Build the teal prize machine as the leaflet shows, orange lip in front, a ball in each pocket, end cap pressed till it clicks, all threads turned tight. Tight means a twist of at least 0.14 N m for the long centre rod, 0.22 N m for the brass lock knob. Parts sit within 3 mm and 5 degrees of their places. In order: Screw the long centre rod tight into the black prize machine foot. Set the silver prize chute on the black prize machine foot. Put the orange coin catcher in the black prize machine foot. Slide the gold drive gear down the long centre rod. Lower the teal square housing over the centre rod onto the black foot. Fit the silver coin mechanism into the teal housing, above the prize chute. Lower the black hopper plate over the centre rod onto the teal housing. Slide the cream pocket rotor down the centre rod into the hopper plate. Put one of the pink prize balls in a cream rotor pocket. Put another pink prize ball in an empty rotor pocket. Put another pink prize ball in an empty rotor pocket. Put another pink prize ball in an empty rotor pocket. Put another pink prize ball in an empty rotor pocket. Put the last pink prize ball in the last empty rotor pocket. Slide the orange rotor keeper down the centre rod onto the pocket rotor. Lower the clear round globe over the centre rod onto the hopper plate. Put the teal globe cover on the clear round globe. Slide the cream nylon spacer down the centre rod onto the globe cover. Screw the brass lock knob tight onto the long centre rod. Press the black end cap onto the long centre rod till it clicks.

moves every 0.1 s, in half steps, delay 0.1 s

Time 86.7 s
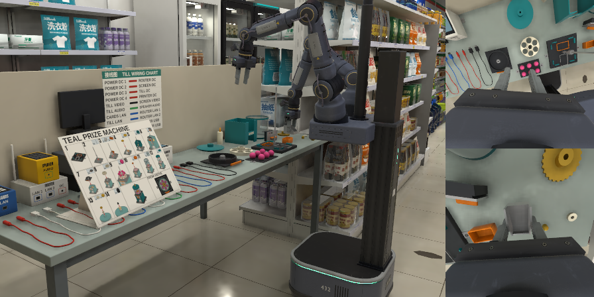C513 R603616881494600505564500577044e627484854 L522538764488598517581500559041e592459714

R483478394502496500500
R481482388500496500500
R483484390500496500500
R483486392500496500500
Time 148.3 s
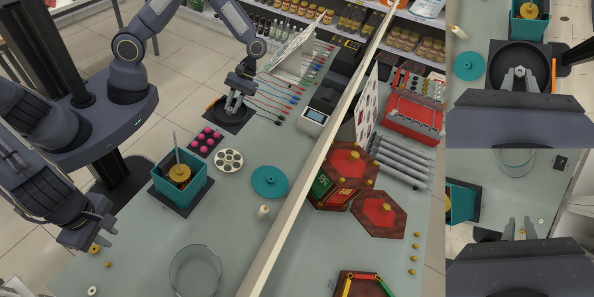C553 R442657295520598495476500403020e381549333 L515656411468582453418500557024e480565478

L445424439500498502500
L447426441
L447426441
L445426441498500500500
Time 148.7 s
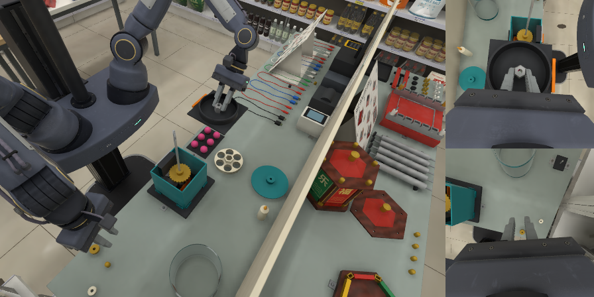C553 R442657295520598495476500403020e381549333 L504641397468582453417499556024e472557474

L445428439
L445428439
L445428439500498500500
L443428437
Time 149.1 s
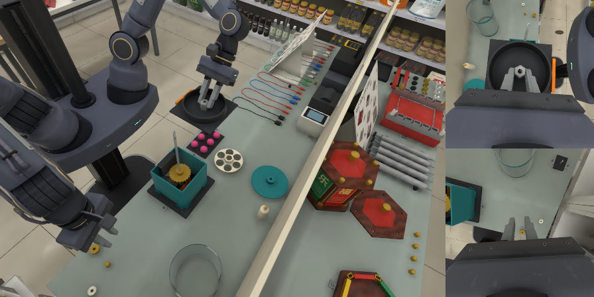C553 R442657295520598495476500403020e381549333 L492625384468582453417500556024e466552471

R498498502 L441430437
L443434437
L445446439498498500500
L451468447
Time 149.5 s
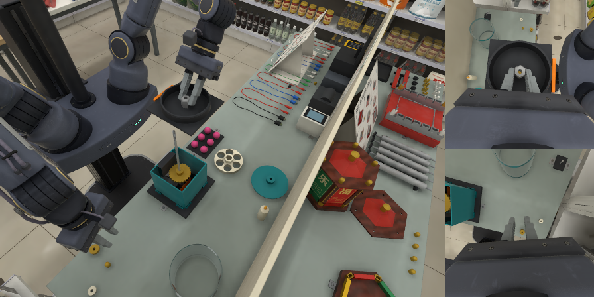C553 R442657295520598495476500403020e381549333 L480611370469583453417500555024e464550466

L465502461
L478536478
L490554492
L496558500
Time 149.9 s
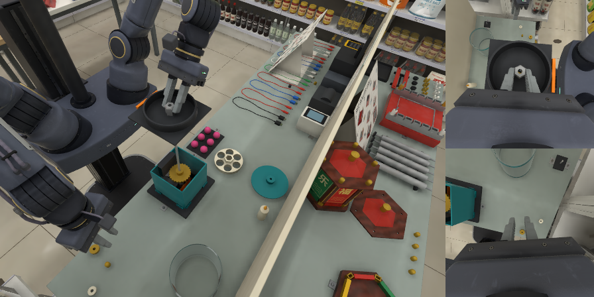C553 R442657295520598495476500403020e381549333 L474614362469582452416500555024e467551463

L500550504
L500538504
L500518504
hold
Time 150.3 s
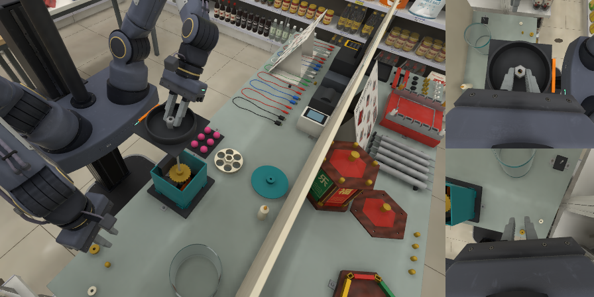C553 R442657295520598495476500403020e381549333 L474625362469582452416500555024e469553462

L498498502
hold
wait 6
L500498504
hold
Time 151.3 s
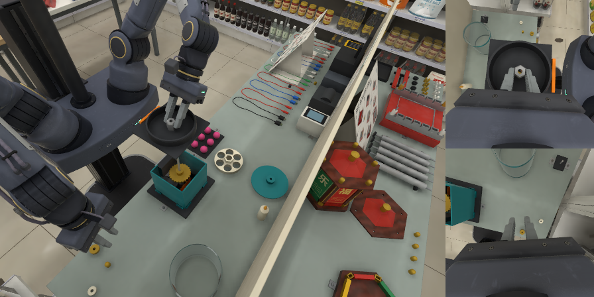C553 R442657295520598495476500403020e381549333 L474625362469582452416500555024e469553462

hold
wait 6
L496502500
L496508500502500500500
L498516500
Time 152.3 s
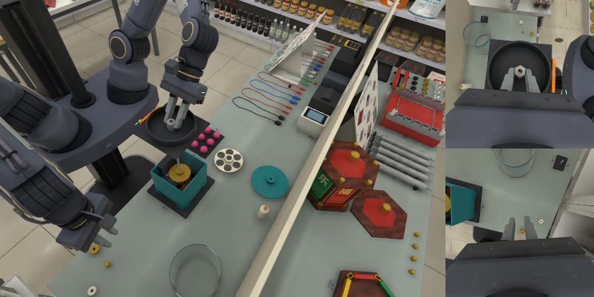C553 R442657295520598495476500403020e381549333 L473626362469582453416500555024e470553461

L500518502
L498520504
L498516504
L498518504
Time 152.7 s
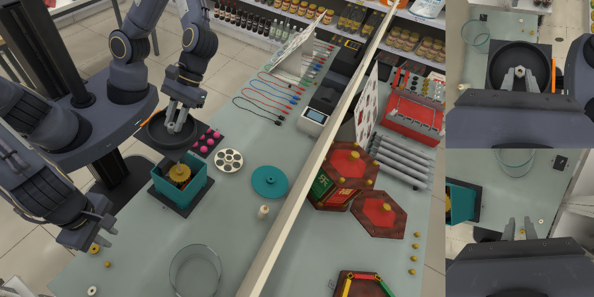C553 R442657295520598495476500403020e381549333 L474629362469582452416500555024e471553461

hold
hold
hold
L498506504
L498494504
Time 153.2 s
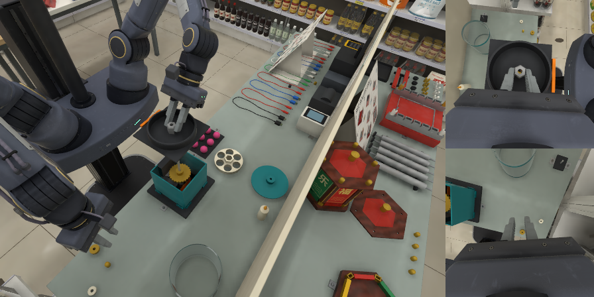C553 R442657295520598495476500403020e381550333 L474628362469582452416500555024e471554461

L498484502
L496476502
L496482502
L498492502
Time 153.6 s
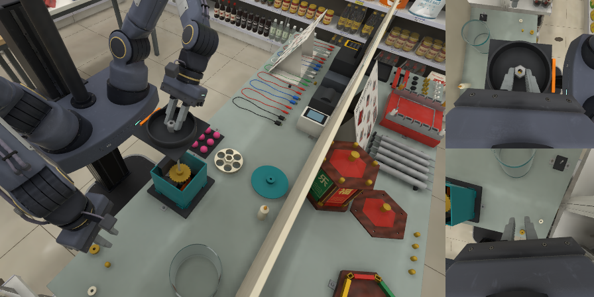C553 R442657295520598495476500403020e381549333 L473626362469583453416500555024e469553461

hold
hold
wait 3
L500502502498502500500
L500508502
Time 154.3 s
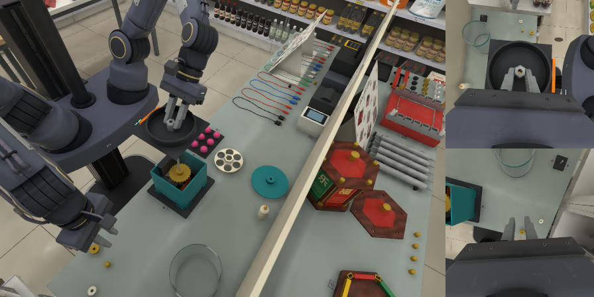C553 R442657295520598495476500403020e381549333 L473626362469583453416500555024e470553461

L500514502
L498516502
L498516504
L498516504
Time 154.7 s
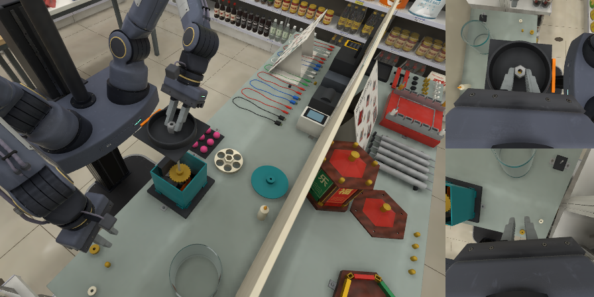C553 R442657295520598495476500403020e381549333 L474628362468582453417500555024e471554461

hold
L498518504
hold
hold
L498506504
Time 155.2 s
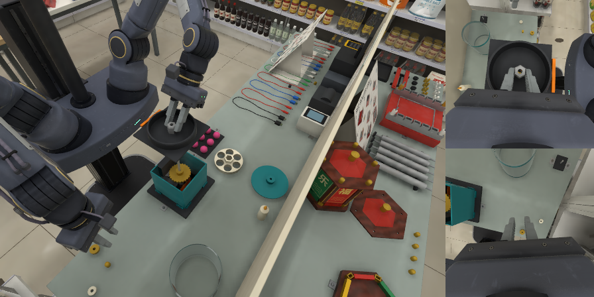C553 R442657295520598495476500403020e381550333 L474628362468581451417501555024e471554461

L498494504
L498484502
L498476502
L498482502
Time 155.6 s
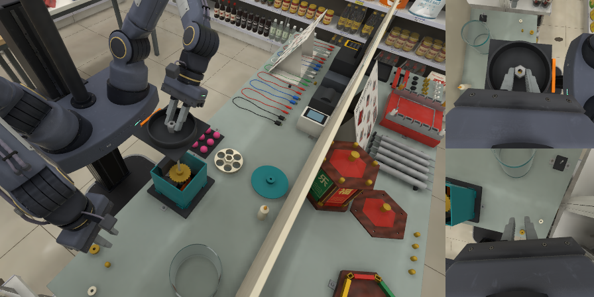C553 R442657295520598495476500403020e381550333 L474626362468582453417500555024e470553461

L498492502
hold
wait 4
L498502502
L498508502
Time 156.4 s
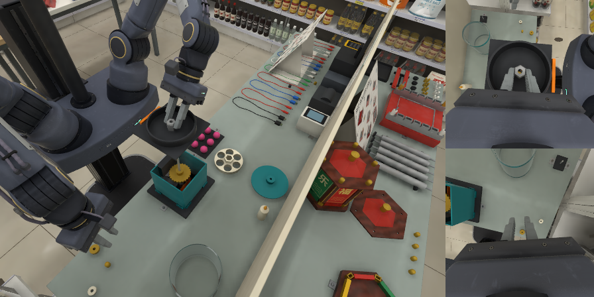C553 R442657295520598495476500403020e381549333 L474626362468582453417500555024e470553461

L500514502502500500500
L500516502
L498518502
L498516504
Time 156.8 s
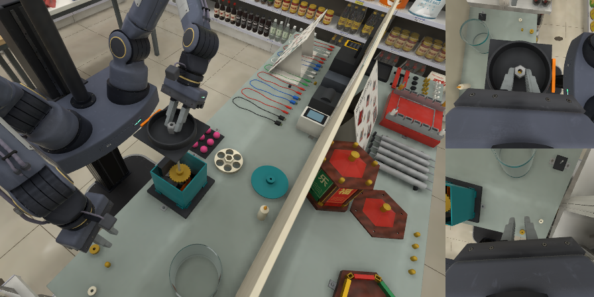C553 R442657295520598495476500403020e381549333 L474629362468583453417500555024e471554460

L498518504
hold
hold
hold
L498506504502500500500
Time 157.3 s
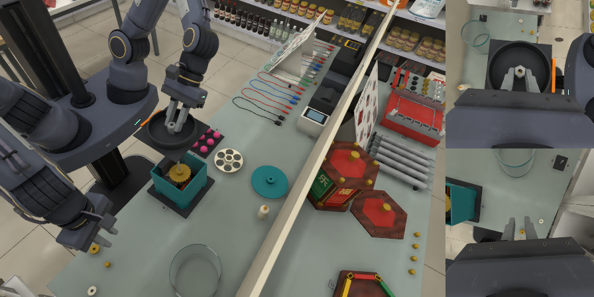C553 R442657295520598495476500403020e381550333 L474629362468582452417500555024e471554460

L498494504
L498484502
L498476502
L498482502
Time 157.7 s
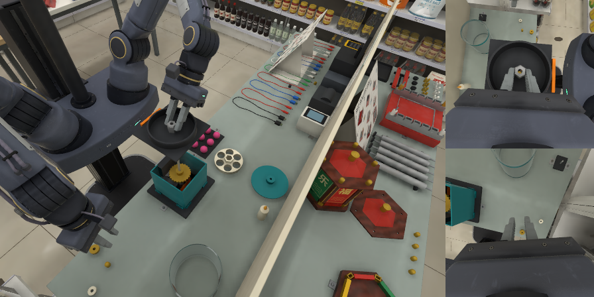C553 R442657295520598495476500403020e381550333 L474626362468583453417499555024e470553461

L498492502
hold
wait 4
L500500506498500500500
L500504508496500502500
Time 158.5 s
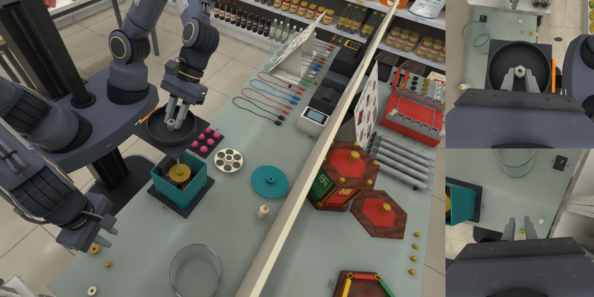C553 R442657295520598495476500403020e381549333 L474625362468582453417499555024e470553461

L500512506
L500518504
L500520502
L498518502
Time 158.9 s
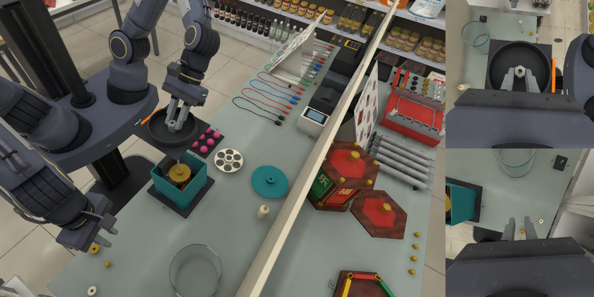C553 R442657295520598495476500403020e381549333 L474629363468581452417500555024e471554461

L498510502
hold
hold
L498518502
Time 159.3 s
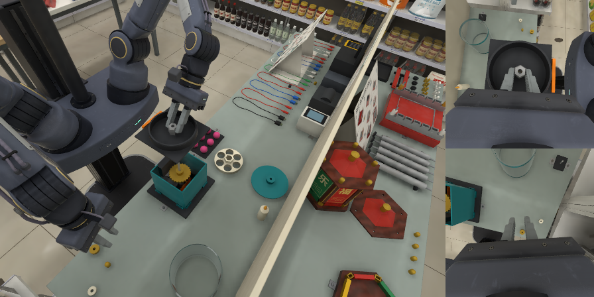C553 R442657295520598495476500403020e381549333 L474631363468581452417500555024e472554461

L498540502
L498562502
L500572502
L498578502
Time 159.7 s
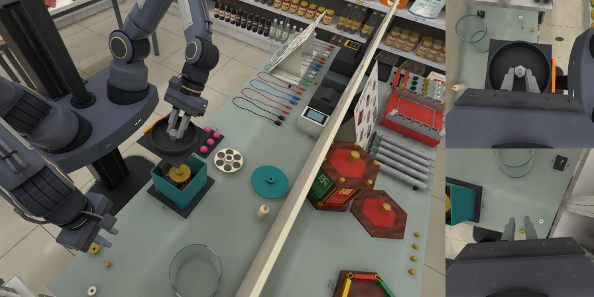C553 R442657295520598495476500403020e381549333 L474641363468582452417500555024e477558458

L498578502
L498580502
L498578502
L498576502
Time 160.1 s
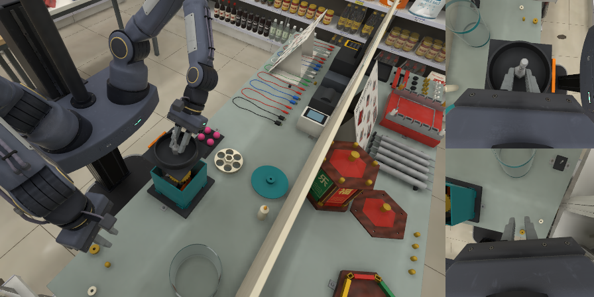C553 R442657295520598495476500403020e381549333 L474659363468581452417500555024e485565453

L498572502
L498558502
L498540502
L498528502
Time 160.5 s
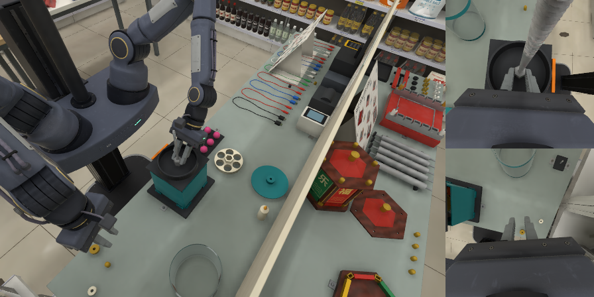C553 R442657295520598495476500403020e381549333 L474674363468581452417499555024e492573449

L498520502
hold
hold
L498500502
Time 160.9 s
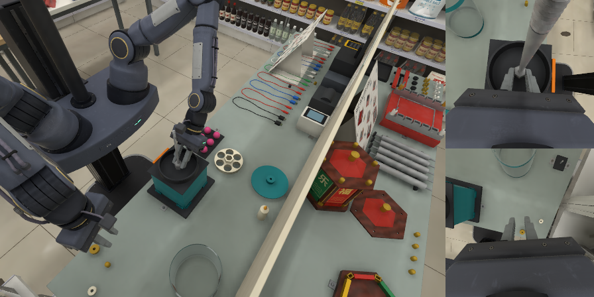C553 R442657295520598495476500403020e381549333 L474677363468581451417500555024e493575448

hold
L498502502500500500516
hold
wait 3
L498498502
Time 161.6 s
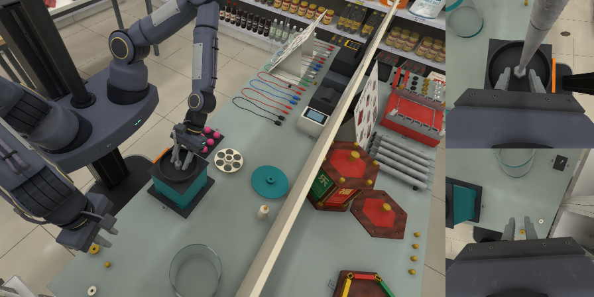C553 R442657295520598495476500403020e381549333 L474678363468581452417500555040e493575448

hold
hold
L506480512
L514462522500500500516
L517450528
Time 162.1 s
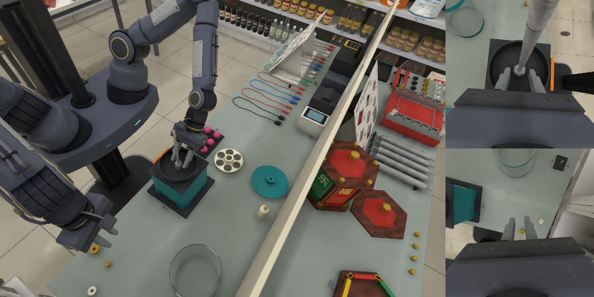C553 R442657295520598495476500403020e381549333 L475674365468581452416500555040e491573451

L521446532
L529460535
L541480535
L557510539500502500500
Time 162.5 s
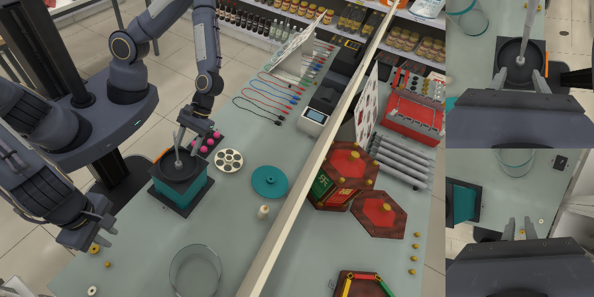C553 R442657295520598495476500403020e381549333 L482666373468581452417500555056e488569461

L571532544
L579544546500502500500
L579548546
L581552548500502498500
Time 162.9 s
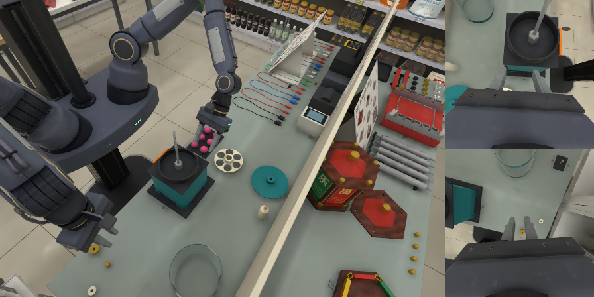C553 R442657295520598495476500403020e381549333 L499674382467581452417500556056e494577466

L579554546
L579558544502502498500
L573560542
L553562531
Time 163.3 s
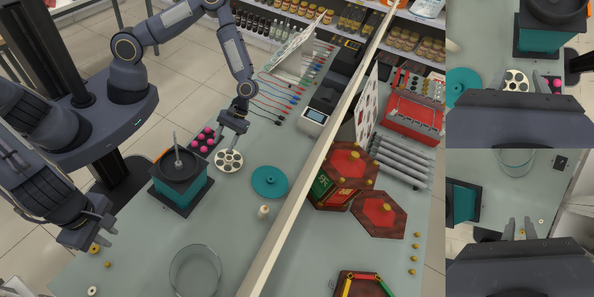C553 R442657295520598495476500403020e381549333 L516687391467582453418500558056e500589469

L536566521
L516556510
L504542504
L498522500
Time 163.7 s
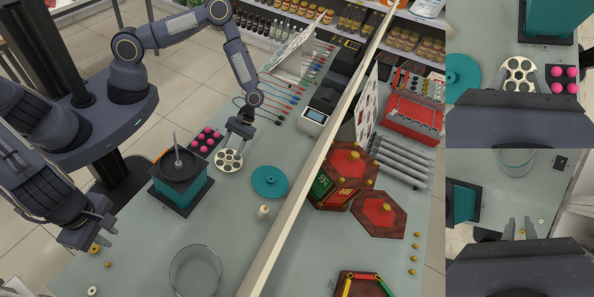C553 R442657295520598495476500403020e381549333 L521699394467582453418500558056e504599469

hold
hold
L498498500500502500500
hold
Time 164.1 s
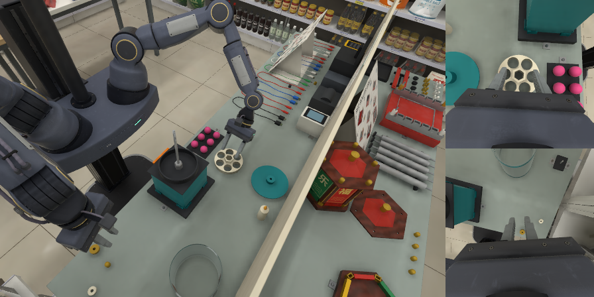C553 R442657295520598495476500403020e381549333 L521700394467582453419500558056e504600469

hold
hold
L498512502500502500500
L498528502500504500500
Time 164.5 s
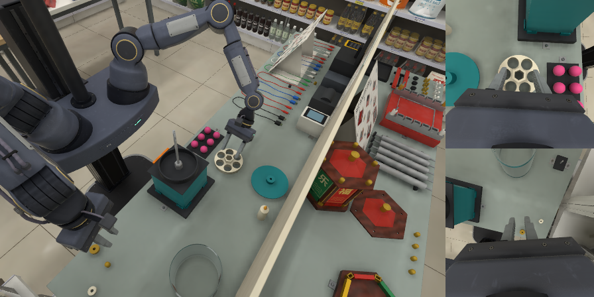C553 R442657295520598495476500403020e381549333 L521701394466582454419500559056e505601468

L498538502
L500540500
L498532500
L498522502
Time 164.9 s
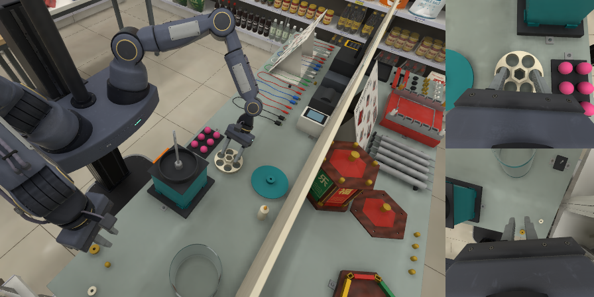C553 R442657295520598495476500403020e381549333 L521709394465582454420500560056e507607467

L498512502
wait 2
L498498500500500500460
L498498500500500500460
L498498500500500500460
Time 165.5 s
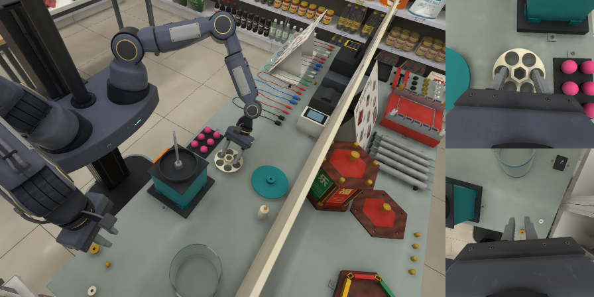C553 R442657295520598495476500403020e381549333 L521711394466582454420500560056e507609467

hold
L498498500500502500460
L500498502500500500490
L498498500500500500490
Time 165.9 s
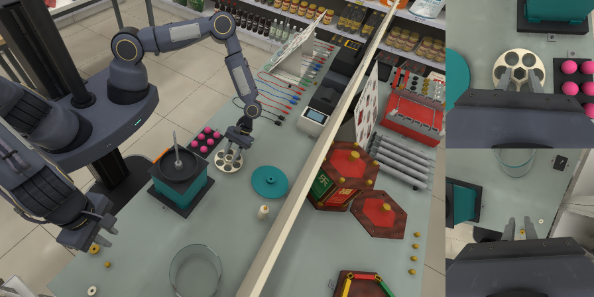C553 R442657295520598495476500403020e381549333 L521711394465582454420500560035e507609467

L498498500500500500490
L498498500
hold
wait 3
L498476502
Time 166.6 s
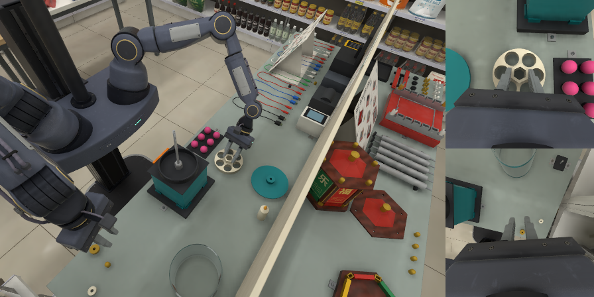C553 R442657295520598495476500403020e381549333 L521711394465582454420500560035e507609467

L498450502
L500426500
L500412500
L498400500498498500500
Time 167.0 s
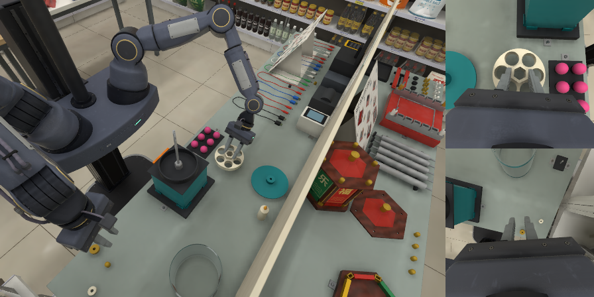C553 R442657295520598495476500403020e381549333 L521699394466582454420500560035e504598469

L498394500
L496392500500498500500
L494390496
L490392496
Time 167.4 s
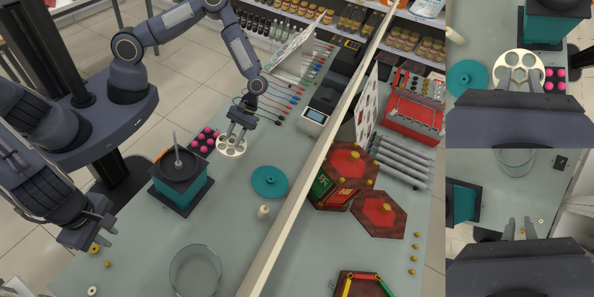C553 R442657295520598495476500403020e381549333 L520677394467582454419500559035e497583471

L486392492500500500500
L478394488500498500500
L470398481
L461402473
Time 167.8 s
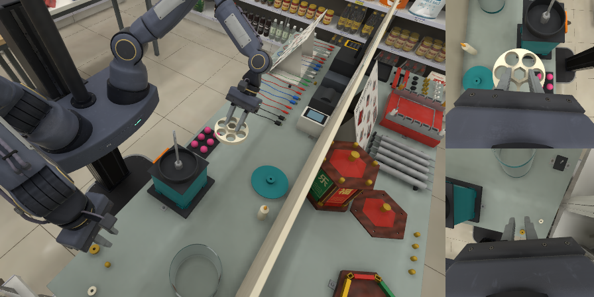C553 R442657295520598495476500403020e381549333 L517654392467582453418500558035e488571472

L451408469500498500500
L441414463
L437424461
L431430455498498502500
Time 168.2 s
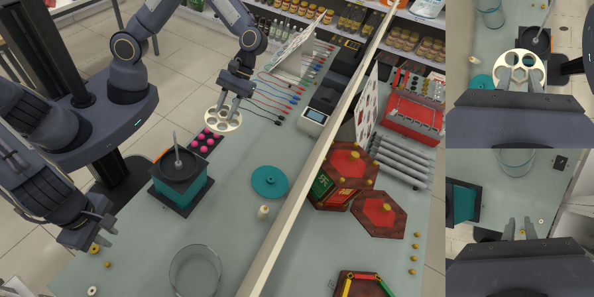C553 R442657295520598495476500403020e381549333 L506635384468582453418500557035e479561471

L425434452
L425440452500498500500
L421442450
L423446450
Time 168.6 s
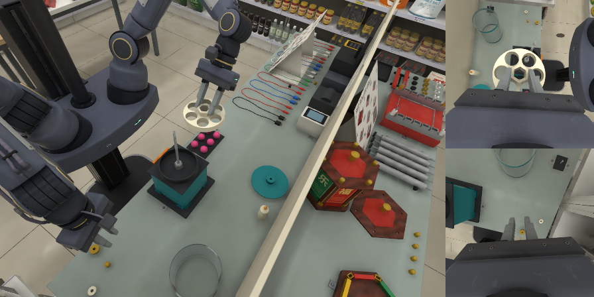C553 R442657295520598495476500403020e381549333 L491621374469582453417500556035e471555468

L425450452498498500500
L437466461
L451488471
L474516485
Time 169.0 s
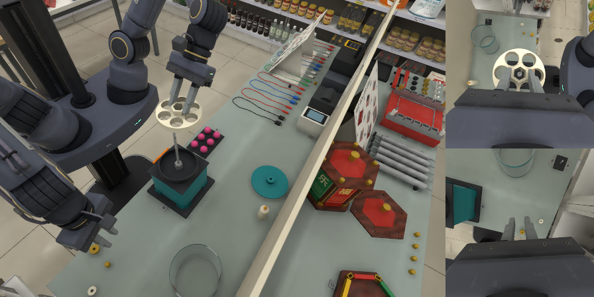C553 R442657295520598495476500403020e381549333 L476613364469582452416501555035e468552465

L490538496
L498542502
L498536502
L498520502
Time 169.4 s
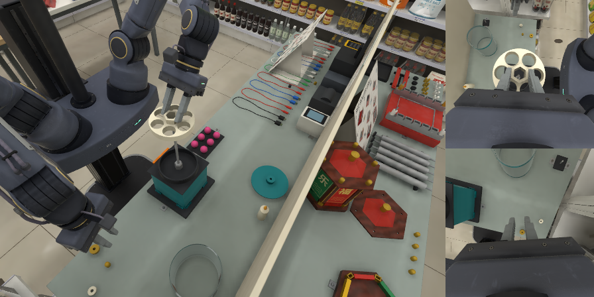C553 R442657295520598495476500403020e381549333 L474621362469582452416501555035e470553463

hold
hold
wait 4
L498506502
L498518502502500502500
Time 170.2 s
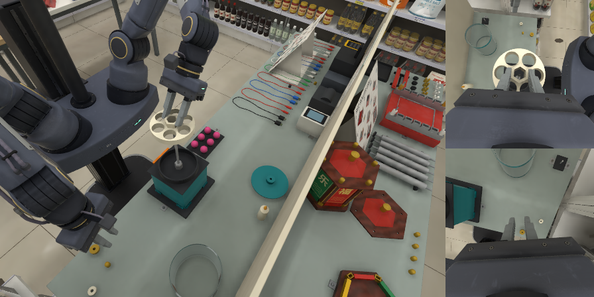C553 R442657295520598495476500403020e381549333 L474623362469582452416501555035e470554463

L500542502
L500562502
L500576502
L498584502
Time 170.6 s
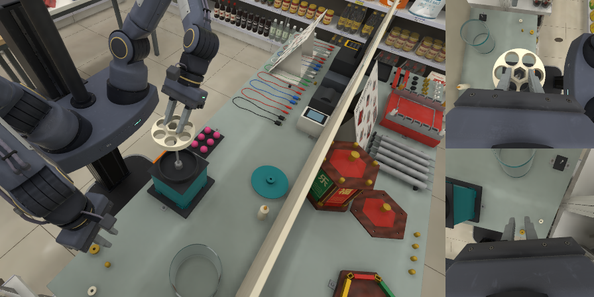C553 R442657295520598495476500403020e381549333 L474633362468582453416499555035e476557460

L498588502
L498586504
L498586504
L500580502
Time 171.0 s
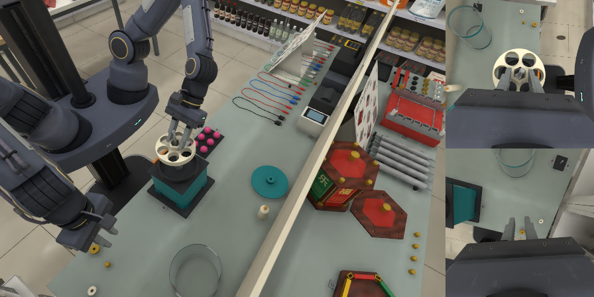C553 R442657295520598495476500403020e381549333 L474653362468582453416499555035e484564455

L498568502
L498550502
L498534502
L500524504
